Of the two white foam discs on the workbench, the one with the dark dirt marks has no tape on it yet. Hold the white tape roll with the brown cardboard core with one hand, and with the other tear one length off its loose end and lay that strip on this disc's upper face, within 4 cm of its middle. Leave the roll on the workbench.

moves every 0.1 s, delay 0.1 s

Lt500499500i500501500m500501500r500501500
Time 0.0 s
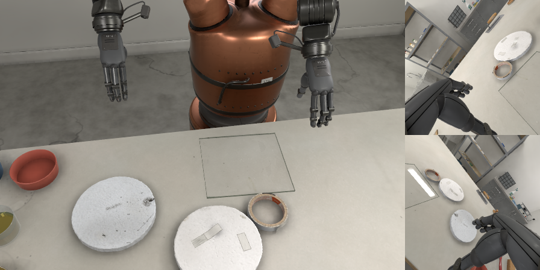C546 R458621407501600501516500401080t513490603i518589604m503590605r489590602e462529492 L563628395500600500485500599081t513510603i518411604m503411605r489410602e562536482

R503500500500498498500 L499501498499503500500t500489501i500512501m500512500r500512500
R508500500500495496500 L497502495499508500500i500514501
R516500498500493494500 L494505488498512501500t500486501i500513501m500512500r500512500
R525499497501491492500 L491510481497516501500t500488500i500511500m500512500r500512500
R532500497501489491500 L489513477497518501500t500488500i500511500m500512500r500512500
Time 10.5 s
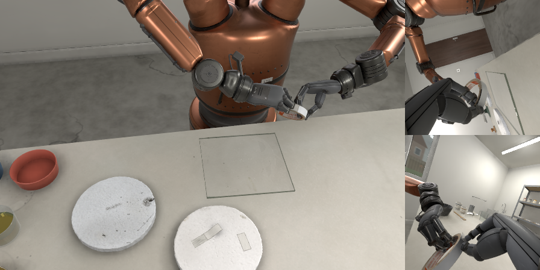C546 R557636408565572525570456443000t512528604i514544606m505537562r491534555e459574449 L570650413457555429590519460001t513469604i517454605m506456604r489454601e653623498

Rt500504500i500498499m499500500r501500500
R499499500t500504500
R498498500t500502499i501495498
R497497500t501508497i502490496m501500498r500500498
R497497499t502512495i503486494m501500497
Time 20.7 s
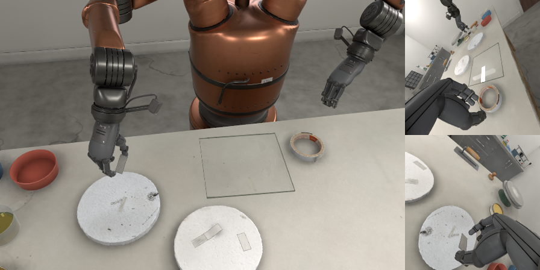C546 R459642364510597521460523411024t513512605i513562605m505536562r492534555e447592453 L588642420498600498570503572022t512478604i517444605m503444605r490444602e634549491

L500499500
hold
hold
R500510495496500502500t500506499i500497500
R500521490492500504500i500495500
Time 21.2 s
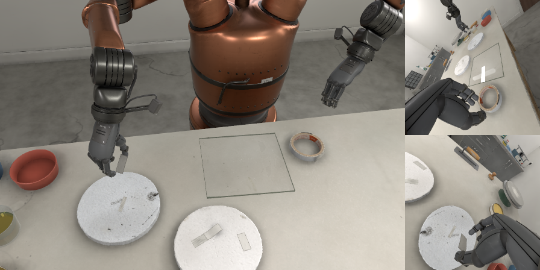C546 R459643364509598520460522411024t513512605i513562605m505536562r492534555e447592453 L588642420498600498570503572022t512478604i517444605m503444605r490444602e634549491

R498528489490500505500t500506500
R496531489489500505500t500506500i500495500
R495530491488500506500t500504500i500496500
R496526493489500505500t500504500i500495500
R499521497492500503500t500504500
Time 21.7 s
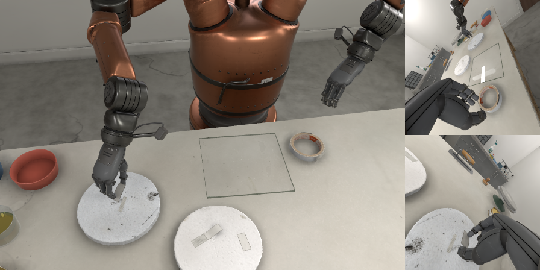C546 R457658358500600500458500409012t513520604i513555605m505536562r492534555e446599454 L588642420498600498570503572022t512478604i517444605m503444605r490444602e634549491

R500517501495500502500t500504500e496513505
R501512502t500504500
R501509503499500501500t500502499i501496499
R501507503t500506498i501492497m500500498r500500498
R501505503t501510497i502488496m500500497
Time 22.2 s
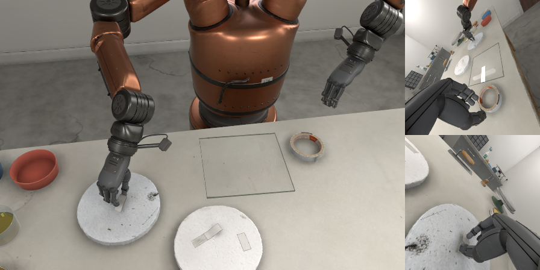C546 R457666358497600494459493409005t513525604i513550605m505536562r492534555e444605456 L588642420498600498570503572022t512478604i517444605m503444605r490444602e634549491

Rr500500497
Rt500507498i501494498m500500497
Rm500500497r500500498
Rt500503499i500497499r500500498
Rt500501500i500499500m500500497r500500498
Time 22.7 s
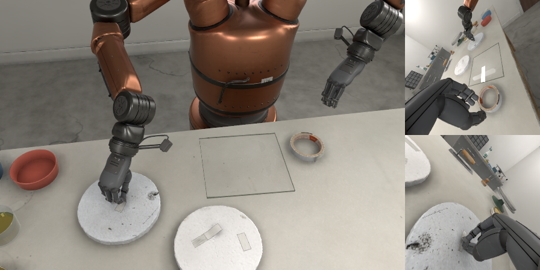C546 R457667358497600494459493409000t514533602i515542602m505537557r492534552e444605456 L588642420498600498570503572022t512478604i517444605m503444605r490444602e634549491

Rt500499501i500501501r500500498
R500501500501500499500t499496501i499503501m500501498r500501498
R500503500504500498500i499503501m500501500r500501499
R500504500507500497500t500499500i500501500m500500501
R501504500508500496500t500502499i500498499m500499501r500499501
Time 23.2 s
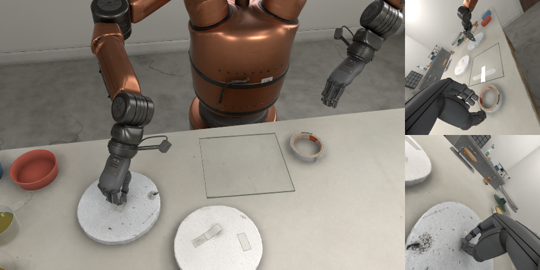C546 R457668358499600498458498409000t513529603i514545604m506537555r492535549e445606456 L588642420498600498570503572022t512478604i517444605m503444605r490444602e634549491

R501503500507500496500t501500500i500501500m500499500
R500502501506500497500t500497500i499504501
R501501502506500497500t500499500i499503501
R501500502505500498500t500497500i499505501
R501500502504500498500t500490501i499515502m500500502r500500502
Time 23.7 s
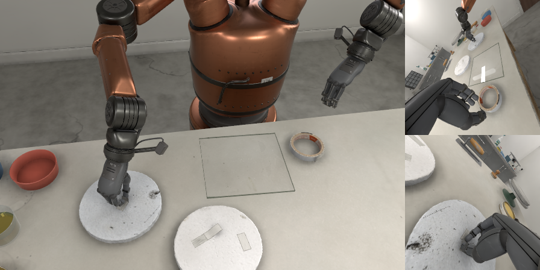C546 R458669359505599510459511410000t513528603i514544603m506536556r492534550e449606452 L588642420498600498570503572022t512478604i517444605m503444605r490444602e634549491

R501499502503500499500t500486501i499520502r500500504
R501499501502500499500i499521502r500500504
R500500501502500499500t499495501i499518501m500500502r500500503
R500500502502500499500i499513500m500500505r500500502
R500500503i499510500
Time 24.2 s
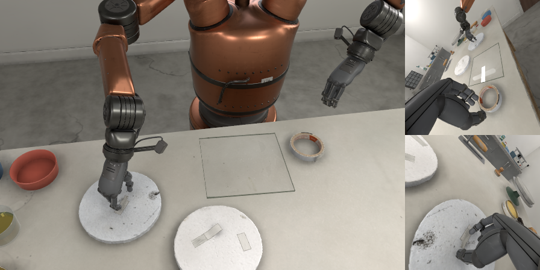C546 R459668360507599515459517410023t513515605i513565605m506536558r492534554e450605451 L588642420498600498570503572022t512478604i517444605m503444605r490444602e634549491

R500500503t500501500i499506500
R500500503i499503501
R500501503i500500501
R501501503i500497501
Ri500495501
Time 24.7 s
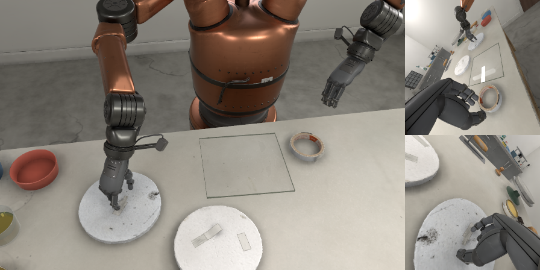C546 R459668361507599515459517410025t513516605i512572605m506536562r492534555e449605452 L588642420498600498570503572022t512478604i517444605m503444605r490444602e634549491

Ri500493500
R500501501i500493500
Ri501494500
Ri501495500
hold
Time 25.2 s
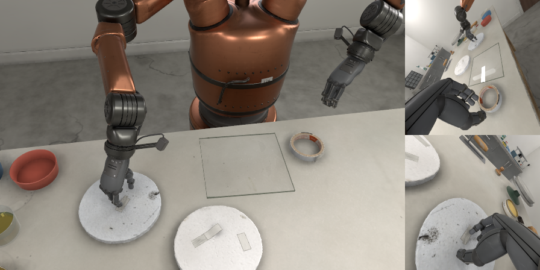C546 R459668362507599515459517410021t512516605i512564606m506536562r492534555e449604452 L588642420498600498570503572022t512478604i517444605m503444605r490444602e634549491

Ri500498499
hold
hold
hold
R500497500i500501500
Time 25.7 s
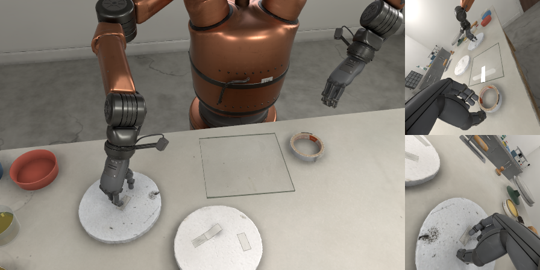C546 R459668362507599515459517410020t513516605i513561605m506536562r492534555e449605452 L588642420498600498570503572022t512478604i517444605m503444605r490444602e634549491

R500493500
R500487501
R501480503i500501501
R502471504
R503464506i500501500e493484505
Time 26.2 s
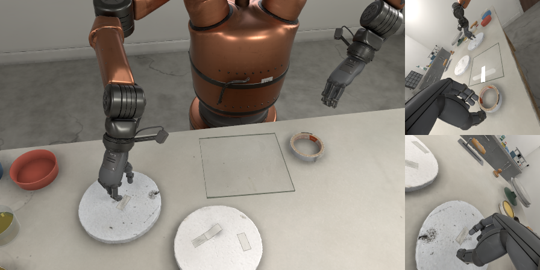C546 R460661363508599515459517410020t513516605i513562605m506536562r492534555e448601453 L588642420498600498570503572022t512478604i517444605m503444605r490444602e634549491

R503462508
R503464508
R503471507
R502480505
R501490502
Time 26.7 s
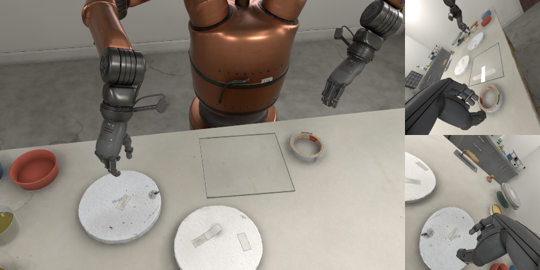C546 R461643366507599515459517410021t513516605i513563605m506536562r492534555e444592456 L588642420498600498570503572022t512478604i517444605m503444605r490444602e634549491

hold
hold
hold
hold
hold
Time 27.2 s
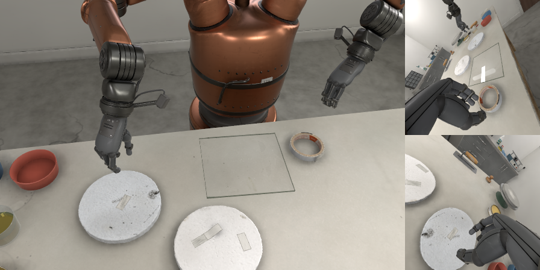C546 R461642366507599516459517410021t513516605i513563605m506536562r492534555e444590456 L588642420498600498570503572022t512478604i517444605m503444605r490444602e634549491

hold
hold
hold
hold
hold
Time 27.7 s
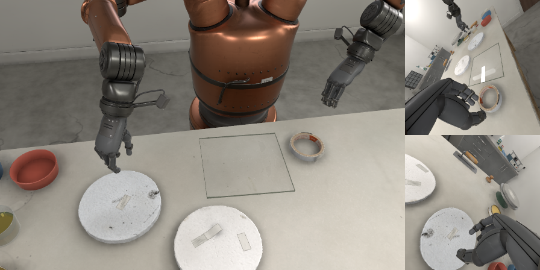C546 R461642366507599516459517410021t513516605i513563605m506536562r492534555e444590456 L588642420498600498570503572022t512478604i517444605m503444605r490444602e634549491

done
